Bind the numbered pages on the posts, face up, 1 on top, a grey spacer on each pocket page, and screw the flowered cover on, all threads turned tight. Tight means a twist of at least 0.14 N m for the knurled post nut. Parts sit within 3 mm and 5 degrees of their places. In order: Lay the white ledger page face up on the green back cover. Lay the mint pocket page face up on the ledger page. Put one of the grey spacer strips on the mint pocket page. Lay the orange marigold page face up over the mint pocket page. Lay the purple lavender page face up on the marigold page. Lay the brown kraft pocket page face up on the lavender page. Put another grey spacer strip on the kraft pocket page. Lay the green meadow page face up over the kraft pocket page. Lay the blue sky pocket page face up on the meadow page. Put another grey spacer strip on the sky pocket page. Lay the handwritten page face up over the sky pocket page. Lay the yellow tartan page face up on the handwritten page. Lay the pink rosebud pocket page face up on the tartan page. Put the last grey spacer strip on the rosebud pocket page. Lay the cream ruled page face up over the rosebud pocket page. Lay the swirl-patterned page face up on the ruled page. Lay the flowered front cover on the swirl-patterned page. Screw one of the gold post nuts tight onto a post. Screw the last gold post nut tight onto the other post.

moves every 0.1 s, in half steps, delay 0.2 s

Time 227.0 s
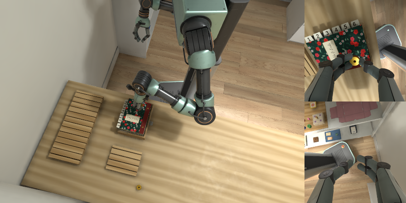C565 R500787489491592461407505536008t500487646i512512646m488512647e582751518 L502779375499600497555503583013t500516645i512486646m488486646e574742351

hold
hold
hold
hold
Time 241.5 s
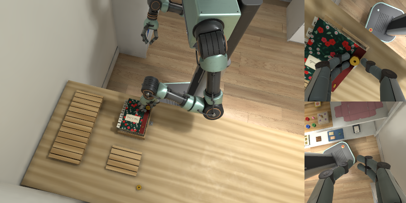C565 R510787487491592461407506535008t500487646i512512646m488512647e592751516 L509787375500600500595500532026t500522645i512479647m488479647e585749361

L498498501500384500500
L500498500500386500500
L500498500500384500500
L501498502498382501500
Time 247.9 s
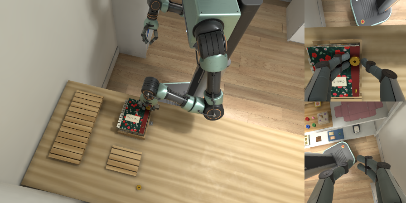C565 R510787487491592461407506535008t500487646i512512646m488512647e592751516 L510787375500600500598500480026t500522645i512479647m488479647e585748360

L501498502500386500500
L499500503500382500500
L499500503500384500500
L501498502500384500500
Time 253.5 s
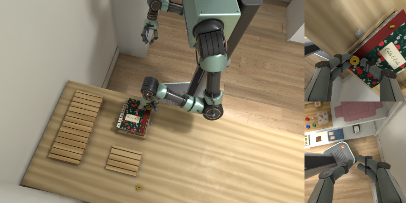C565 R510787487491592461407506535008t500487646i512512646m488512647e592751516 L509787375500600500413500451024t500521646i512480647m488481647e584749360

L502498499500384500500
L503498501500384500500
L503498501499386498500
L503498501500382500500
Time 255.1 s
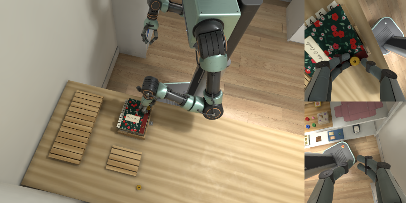C565 R510787487491592461407506535008t500487646i512512646m488512647e592751516 L509787375500600500573500568026t500522646i512479647m488480647e584749361

L498498501498386501500
L500500500498386501500t500495500i500505500m500506500
L501500502500384500500
L500498500500394500500t500495500i500505500m500506500
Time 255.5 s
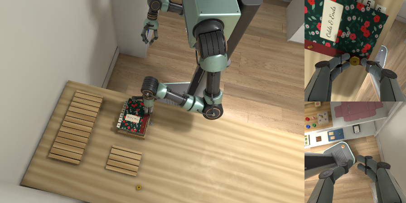C565 R510787487491592461407506535008t500487646i512512646m488512647e592751516 L509787376500600500486500599026t500522646i512479647m488480647e584749361

L500498500500430500500t500495500i500505500m500501499
L500498500500472500500t500499500i500501500m500503499
Lt500493497i500505498m500508497
Lt500488495i500509496m500512496
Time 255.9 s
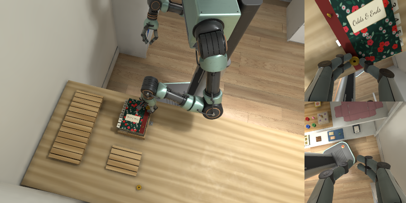C565 R510787487491592461407506535008t500487646i512512646m488512647e592751516 L509787375500600500425500566017t500518646i512484647m488483647e584749362

Lm500511496
Lt500488495m500511496
L501498502500504500500i500509497
L501498502500528500500m500511496
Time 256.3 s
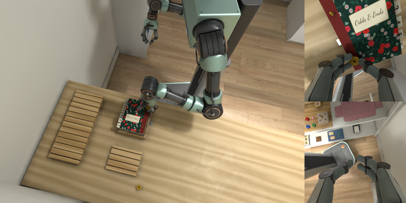C565 R510787487491592461407506535008t500487646i512512646m488512647e592751516 L509787375500600500424500564014t500516645i512485646m488485647e584749361

L503498501500556500500t500487495
L504498502500586500500m500512496
L504498502500606500500
L504498502500616500500
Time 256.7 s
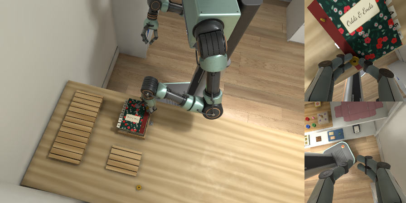C565 R510787487491592461407506535008t500487646i512512646m488512647e592751516 L509787376500600500438500578014t500516645i512485646m488485647e584749361

L504498502500616500500t500486494i500511496
L503498501500620500500
L503498501500618500500m500513495
L503498501500616500500t500485494i500512496
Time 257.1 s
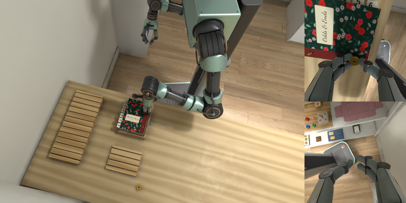C565 R510787487491592461407506535008t500487646i512512646m488512647e592751516 L509787376500600500524500597014t500516645i512485646m488485647e584749362

L503498501500616500500m500514495
L503498501500616500500t500485493
L503498501500618500500
L503498501500618500500
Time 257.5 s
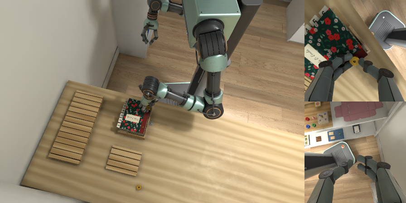C565 R510787487491592461407506535008t500487646i512512646m488512647e592751516 L510787376500600500589500546013t500516645i512486646m488485647e585749362

L502498499500618500500
L502498499500616500500
L500498500500620500500
L500496500500616500500
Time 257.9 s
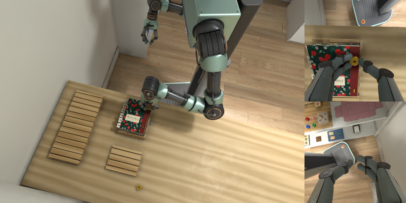C565 R510787487491592461407506535008t500487646i512512646m488512647e592751516 L510787375500600500593500462013t500516645i512486647m488485647e585749361

L500496500500614500500
L501498502500598500500
L501498502500578500500
L501496502500558500500
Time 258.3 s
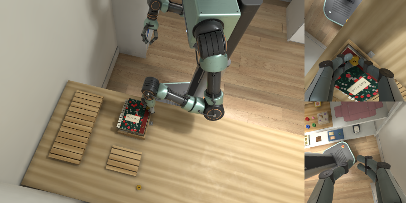C565 R510787487491592461407506535008t500487646i512512646m488512647e592751516 L510787375500600500535500406013t500516645i512486647m488486647e585748360

L501496502498544501500
L503498501498526501500
hold
hold
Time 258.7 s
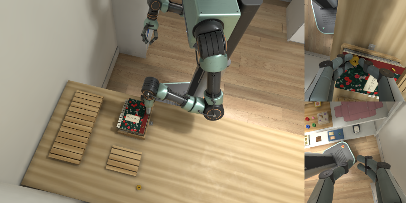C565 R510787487491592461407506535008t500487646i512512646m488512647e592751516 L509787375499600500496500400013t500516645i512486647m488486647e585748360

L501498502500520500500
L501496502500540500500
L501496502500548500500
L501498502500546500500
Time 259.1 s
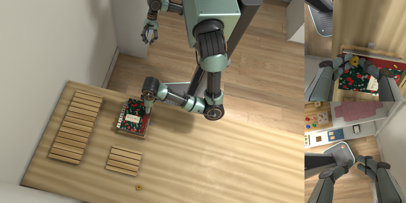C565 R510787487491592461407506535008t500487646i512512646m488512647e592751516 L509787375499600500489500401013t500516645i512486647m488486647e585748360

L501498502500528500500
hold
L503498501500502500500
hold
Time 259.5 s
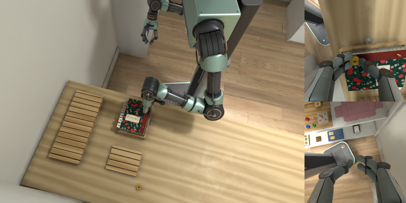C565 R510787487491592461407506535008t500487646i512512646m488512647e592751516 L509787375499600500460500408013t500516645i512486647m488486647e585748360

Lt500488495i500509496m500509496
Lt500496499i500503499m500503499
Lt500501500i500499500m500499500
Lt500502500i500498500m500498500
L501498502t500503500i500497500m500497500
Lt500504500i500496500m500496500
Lt500507500i500493500m500491500
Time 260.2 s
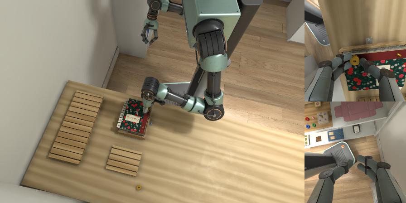C565 R510787487491592461407506535008t500487646i512512646m488512647e592751516 L509787375499600500460500408018t500519645i512484647m488484647e585748359

Lt500504500i500495500m500493500
Lt500501500m500496500
hold
L502496499
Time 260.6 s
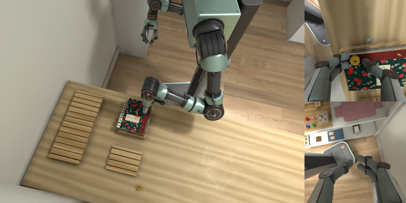C565 R510787487491592461407506535008t500487646i512512646m488512647e592751516 L509787375499600500460500408030t500525646i512478647m488477647e585748360

L502480499
L499468494500496500500t500501500i500499500
L489470469500480500500
L479482440500462500500i500499500
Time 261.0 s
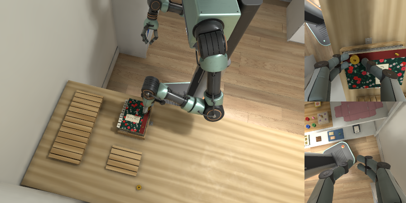C565 R510787487491592461407506535008t500487646i512512646m488512647e592751516 L509784375499600500460500408030t500524646i512477647m488477647e585747358

L474492423500450500500t500501500
L472498417500446500500t500501500i500499500m500499500
L472498417500444500500
L473498418500446500500t500501500i500499500m500498500
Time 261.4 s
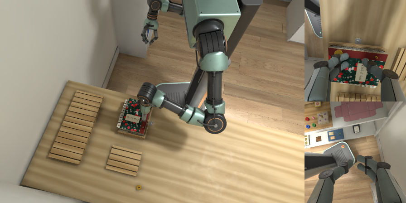C565 R510787487491592461407506535008t500487646i512512646m488512647e592751516 L505781362500600500488500401032t500525646i512476647m488477647e580735339

L474498420501446502500
L478500418501446502500t500501500i500499500
L481504416500444500500
L485506418500446500500
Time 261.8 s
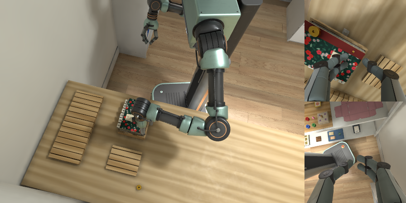C565 R510787487491592461407506535008t500487646i512512646m488512647e592751516 L499781344500600500528500404034t500526646i512475647m488475647e576717325

L487506417498444501500
L491508417498446501500i500499500
L495510420500446500500
L498510420500446500500
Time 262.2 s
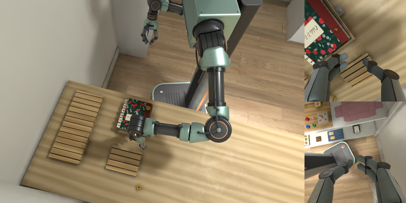C565 R510787487491592461407506535008t500487646i512512646m488512647e592751516 L496783326500600500564500423035t500526646i512475647m488475647e574708320

L502512420498446501500
L504514419497446499500
L505514421497446499500
L506516418500444500500
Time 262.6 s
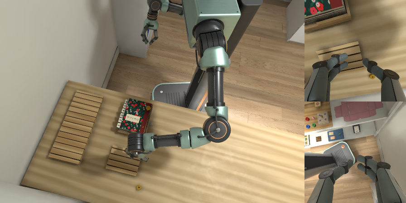C565 R510787487491592461407506535008t500487646i512512646m488512647e592751516 L496786308500600500589500454035t500526646i512474647m488475647e572707320

L506516418498446501500
L507516420498446501500
L507514424497448499500
L506512427497452499500
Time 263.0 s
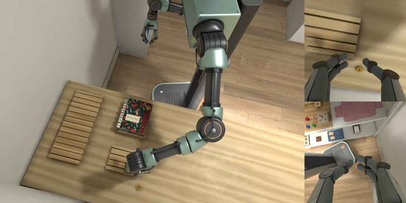C565 R510787487491592461407506535008t500487646i512512646m488512647e592751516 L497790290500600501600500492035t500526646i512474647m488475647e568713322

L504510447498464501500
L504506463498474501500
L503502482
L501498495499496498500
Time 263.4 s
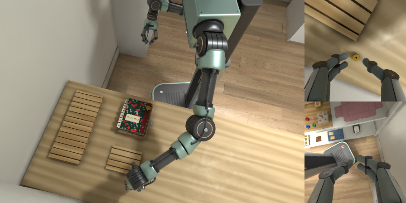C565 R509787487491592461407506535008t500487646i512512646m488512647e592751516 L498793277500600501597500524035t500526646i512474647m488475647e560717325

L501496502
hold
hold
hold
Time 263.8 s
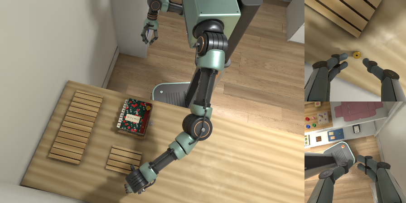C565 R510787487491592461407506535008t500487646i512512646m488512647e592751516 L498793275501600500596499528035t500526646i512474647m488475647e557718325

L504508502498500501500
L506522503
L508536502499500503500
L508542502
L505538501
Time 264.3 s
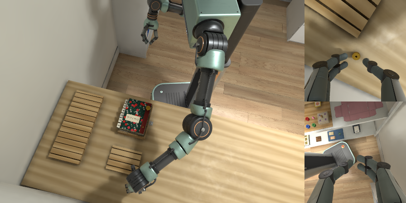C565 R510787487491592461407506535008t500487646i512512646m488512647e592751516 L499797275500600500596500528035t500526646i512474647m488475647e557719326

L504526502t500495500i500505500m500506500
L501510502i500506500
Lt500495500i500506500m500506500
L504504502t500495500i500506500m500507500
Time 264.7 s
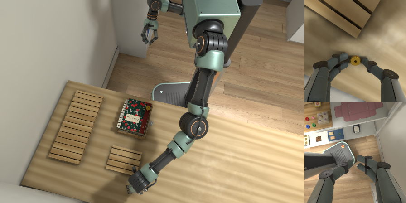C565 R509787487491592461407506535008t500487646i512512646m488512647e592751516 L499804275499600500596501527031t500524646i512476647m488476647e554722328

Lt500495500i500506500m500507500
Lt500495500i500506500m500507500
Lt500494500i500506500m500507500
Lt500499499i500506499m500502499
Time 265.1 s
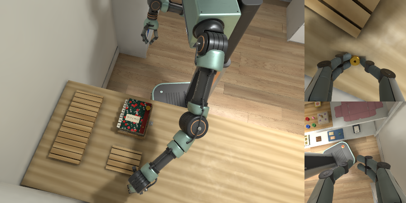C565 R510787487491592461407506535008t500487646i512512646m488512647e592751516 L499804275499600499596501527020t500520646i512483647m488483647e554722328

Lt500496498i500503498m500504498
Lt500490496i500507497m500509497
Lt500483494i500511496m500513496
Lt500482493i500512495m500514495
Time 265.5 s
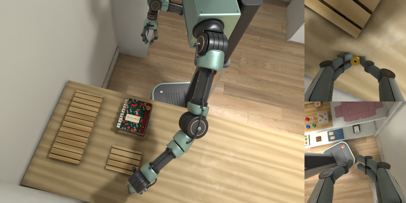C565 R510787487491592461407506535008t500487646i512512646m488512647e592751516 L499804275499600499596501527017t500519645i512486647m488484647e554722329

L502500503500498500500
L501486506500494500500
L501468509500490500500i500512495
L499438514500484500500
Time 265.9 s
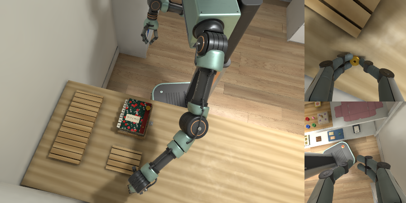C565 R510787487491592461407506535008t500487646i512512646m488512647e592751516 L499804275499600499596501528014t500517645i512487646m488485647e554722328

L499416526500476500500
L494412545499464503500
L490426563501456502500
L484450581501452502500
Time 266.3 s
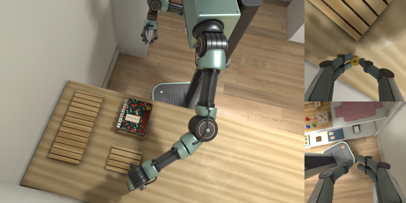C565 R509787487491592461407506535008t500487646i512512646m488512647e592751516 L499791279499600499591501542014t500517645i512487646m488485647e562716324

L480472593500448500500
L481486599500446500500
L481488599501446502500
L485490601501446502500
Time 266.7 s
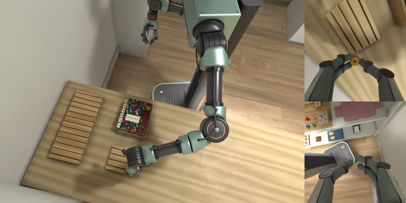C565 R510787487491592461407506535008t500487646i512512646m488512647e592751516 L495782296499600498570502571014t500517645i512487646m488485647e569706319

L491492600501448502500
L503494600501448502500
L517496601501450502500
L533498601500452500500
